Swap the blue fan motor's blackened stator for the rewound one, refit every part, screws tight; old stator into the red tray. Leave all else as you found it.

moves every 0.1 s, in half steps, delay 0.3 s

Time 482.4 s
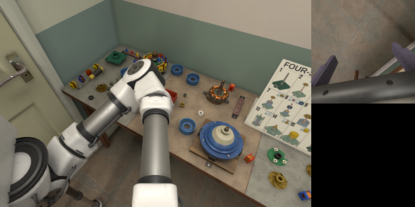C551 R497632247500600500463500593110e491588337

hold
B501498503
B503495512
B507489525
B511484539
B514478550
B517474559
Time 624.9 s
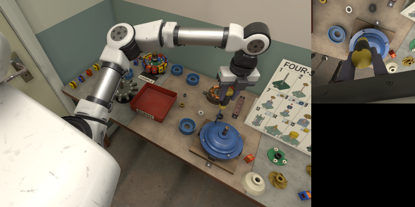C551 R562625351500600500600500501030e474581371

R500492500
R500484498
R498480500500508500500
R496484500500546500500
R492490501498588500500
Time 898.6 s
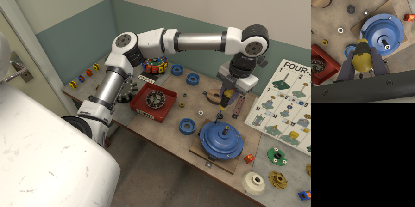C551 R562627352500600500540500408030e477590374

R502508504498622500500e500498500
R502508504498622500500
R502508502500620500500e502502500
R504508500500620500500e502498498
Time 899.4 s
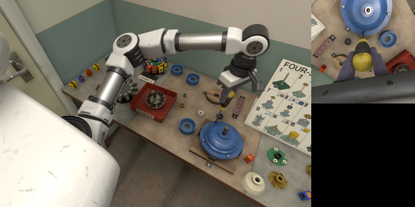C551 R563627352500600500404500472030e478591374

R502508498498622500500e500500500
R502508498500616500500e498496500
R502508498500578500500e498498500
hold
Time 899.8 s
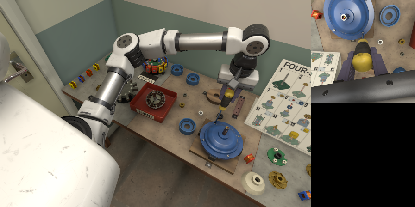C551 R563627352500600500421500561030e478590374

R502508500500512500500
R500508500
hold
R500508500500504500500
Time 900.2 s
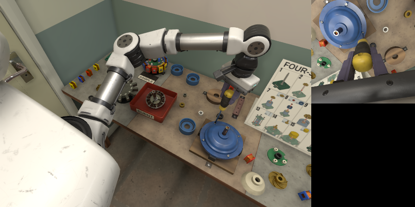C551 R563627352500600500443500582030e478590373

R500504500500496500500
R500500498500488500500
R500494500500488500500
R498486500500486500500
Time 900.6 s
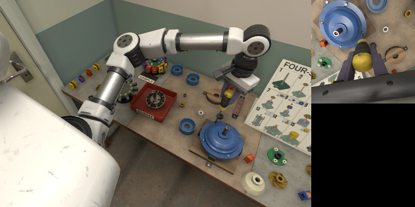C551 R563627352500600500444500583030e478590373

R496474502500454500500
R494470502500414500500
R488478501500392500500
R480490501500388500500
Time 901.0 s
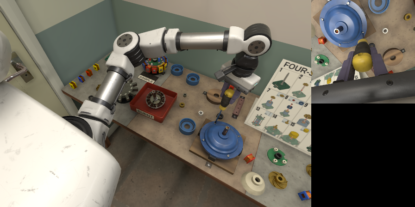C551 R563625352500600500434500575030e477587373

R472498498500386500500
R468500492500386500500e468486504
R465498488502386500500e468488504
R463500484500386502500e469500508
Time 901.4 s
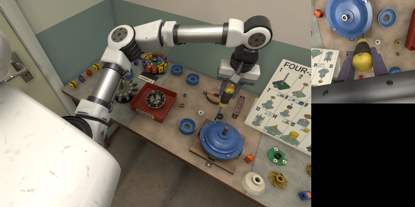C551 R559622352500600500400500499030e472580372

R464500476500386500500e472500506
R466500470500388500500e478504507
R470498466500388502500e486504505
R476498462500386502500e490498501
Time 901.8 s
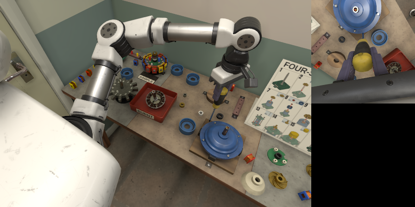C551 R552622349500600500425500434030e465579373

R483500461500386500500e500500500
R489500459502386500500e500496498
R493500461500386500500e508496497
R496498464500386502500e512498497
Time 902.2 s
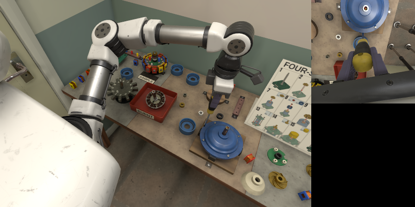C551 R547622342500600500496500400030e463579374

R500498470500386502500e514502499
R504500474500386500500e516506499
R505504482502386500500e512504499
R503506488500394500500e508502499
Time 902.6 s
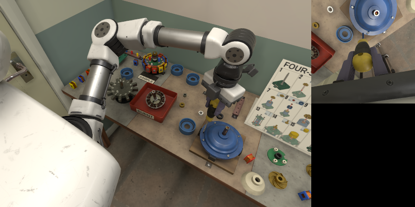C551 R545621334500600500570500428030e465579373

R502504494500432500500e502498498
R500502498500472500500
R500500500
hold
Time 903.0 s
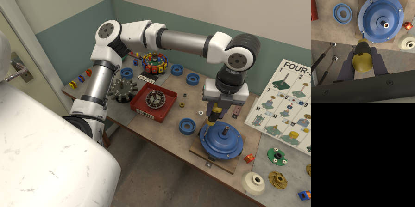C551 R546622331500600500600500497030e466579373

hold
R500506500
R500512500
R500514500
R500512500
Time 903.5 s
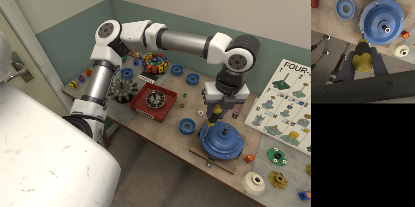C551 R546623331500600500600500502030e466579373

R500514500
R500516500500508500500
R498512500500546500500
R498508502500590500500
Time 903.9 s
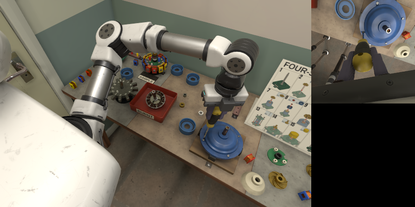C551 R546625331500600500600500502030e466580373

R498508502500616502500e519554517
R498508504500620502500e517546513
R498508504498620502500e504520506
R500508504498620500500e500510502
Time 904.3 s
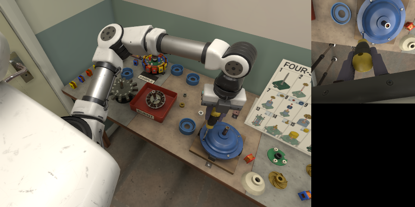C551 R546626330501600500592499461030e468587375

R500508504500622500500e500502500
R502508504500622500500e502506502
R502508504500620500500e500500500
R502508502500620500500e498494498
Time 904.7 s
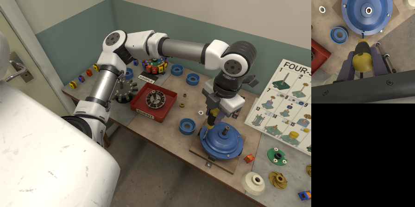C551 R545626331501600499531499405030e469590376

R502508502500622500500e500500500
R502508502500622500500e502500500
R504508502500620500500e504504500
R504508500500620500500e502502500
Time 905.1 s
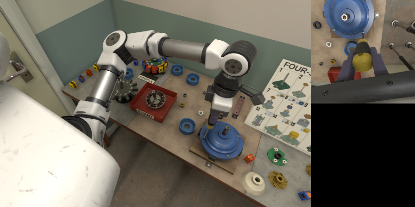C551 R546626331500600500449500414030e469589376

R504508500500622500500e502508502
R502508500500622500500e500500500
R502508500498622500500e500504502
R502508498498620500500e500500500
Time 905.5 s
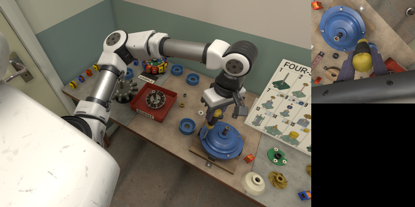C551 R546626331500600500402500483030e470589376

R502508498498620500500e502508502
R502508498498622500500e500502500
R500508498498622500500e500506502
R500508496498614500500e508520505
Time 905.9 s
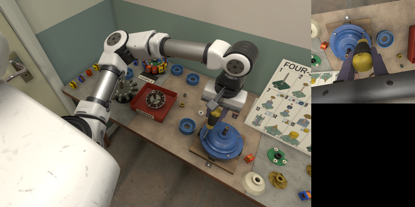C551 R546626331500600500422500563030e470589376

R500508498498574500500
hold
hold
hold
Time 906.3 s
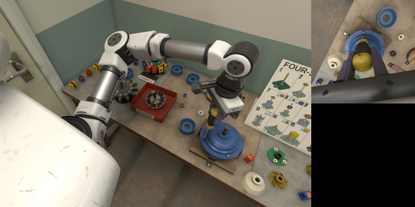C551 R547626331500600500492500600030e471591376

R500500500
R500492502500494500500
R500490502500454500500
R500492502500408500500
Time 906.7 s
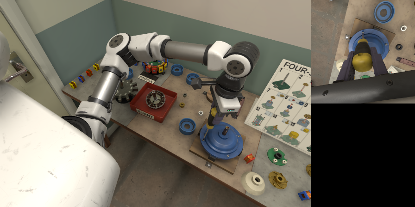C551 R547626331500600500497500600030e471591376

R500496502500386500500
R498498504500382500500e477448484
R498498504500380500500e483460487
R498500502502380500500e490480493
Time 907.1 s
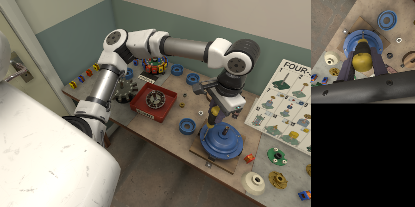C551 R546625331500600500439500579030e469586375

R498500502500382500500e500504502
R498500502500382500500e496498500
R496500500500380500500e498502502
R496500498502380502500e498498500
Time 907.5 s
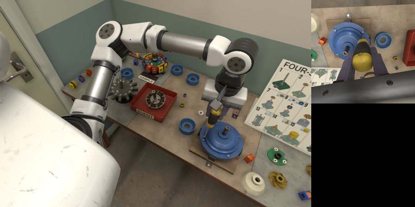C551 R546625332500600500400500506030e466581373

R498500500500380500500e500502500
R498500500500380500500e500502500
R498500498500380500500e498498500
R498500498502380500500e502502500
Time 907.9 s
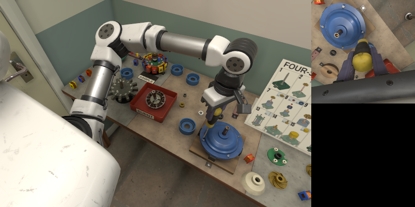C551 R546625332500600500423500436030e466580373

R498500498502380500500e500496498
R500500498500382500500e502500500
R500498498500382500500e502500500
R500500496500380500500e502498498
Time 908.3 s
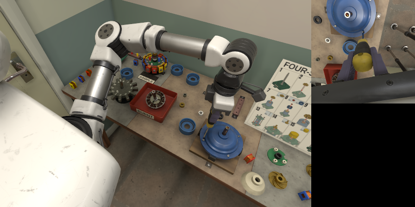C551 R545625331500600500499500400030e466581373

R500500496500380502500e504500498
R502500498500380502500e502494496
R504500498502380500500e504502500
R502502498502388500500e504504500
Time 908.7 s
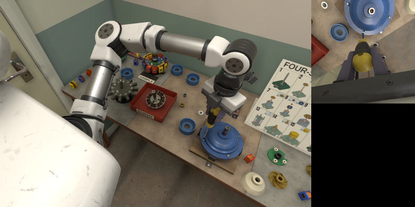C551 R545625331500600500574500433030e466580373

R500510498500428500500e504510504
R500516500500480500500e502510504
R500512500500542500500e507526511
R498506502500590502500e513540513
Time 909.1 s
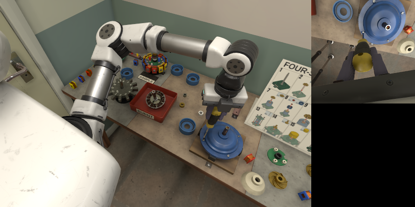C551 R546626330500600500600500500030e466581373

R498508502500616502500
R498508504498622502500e507530509
R496506504498622500500e502520506
R498506504500620500500e498506502
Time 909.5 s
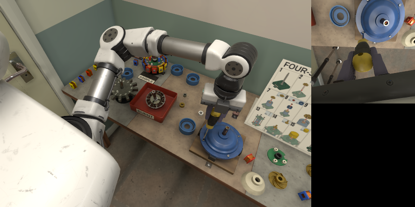C551 R546627331501600500582500442030e469587376

R498506504500620502500e502506502
R500506504500622502500e500500500
R500506504500622502500e500504502
R500506504500622502500e500500500
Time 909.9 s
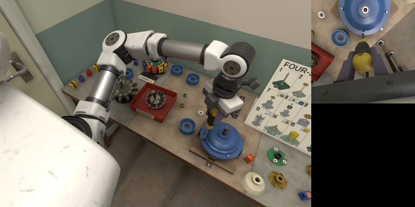C551 R545627331501600500510500401030e469589376

R502506504500622502500e502506502
R502506504500620500500e498494498
R502506502500620500500e502502500
R502506502500622500500e500494498
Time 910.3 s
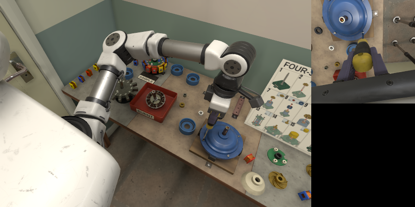C551 R545627331501600499439500421030e469590376

R504506502500622500500
R502506500500622500500e502498498
R502506500500622500500e502502500
R502506498500622500500e500494498
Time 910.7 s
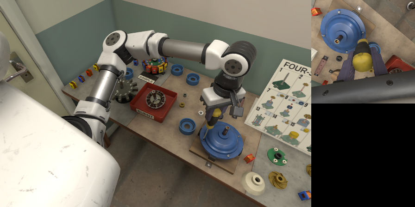C551 R546627332500600499400500494030e469590376

R502506498500620500500e506506500
R502506498500620500500e502496498
R500506498500622500500e504506500
R500506498500614500500
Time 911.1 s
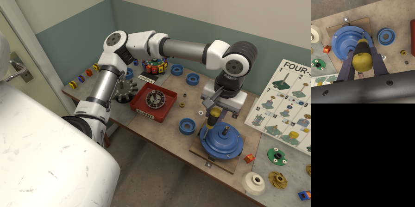C551 R546627331500600500430500571030e470590376

R500506498500574500500
R500506500500530500500
hold
R500506502500502500500
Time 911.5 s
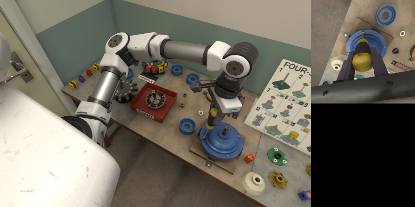C551 R546627331500600500497500600030e471592376

hold
hold
R500498500
R500492500500492502500
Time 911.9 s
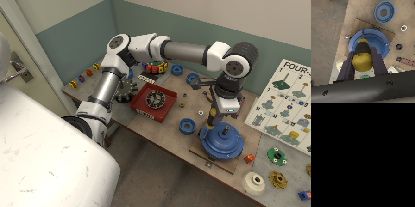C551 R546627331500600500498500600030e471593376

R500490500500454500500
R500492500500410500500
R500496502500386500500
R500498504500380500500e479448487
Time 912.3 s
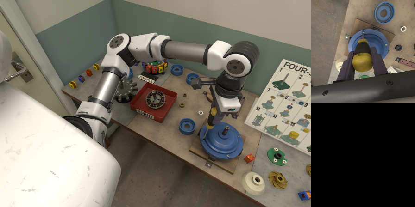C551 R546626331500600500485500599030e471591376

R498500502500380500500
R498500502500380500500e488478493
R498500502500382500500e498500500
R500500502500382500500e500502500
